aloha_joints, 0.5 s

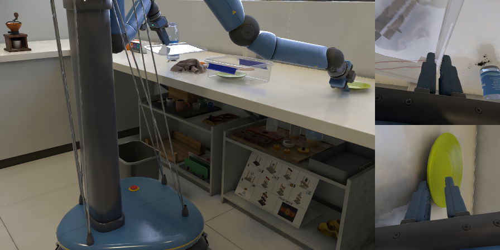R joints 30 30 49 55 -45 18, 713 -432 777, 82 19 -53, 52 12 85, 26. L joints 32 -10 136 15 -101 -26, 400 352 883, 47 1 -88, 0 100 0, 11. Torso joints 622. Base. Camera -577 -1186 1091, 55 77 -33, 81 -58 0
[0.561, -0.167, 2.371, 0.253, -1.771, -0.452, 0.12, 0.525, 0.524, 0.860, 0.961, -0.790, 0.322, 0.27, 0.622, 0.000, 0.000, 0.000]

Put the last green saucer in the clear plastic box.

[0.562, -0.167, 2.371, 0.255, -1.772, -0.452, 0.00, 0.525, 0.527, 0.858, 0.960, -0.790, 0.323, 0.00, 0.622, 0.000, 0.000, 0.000]
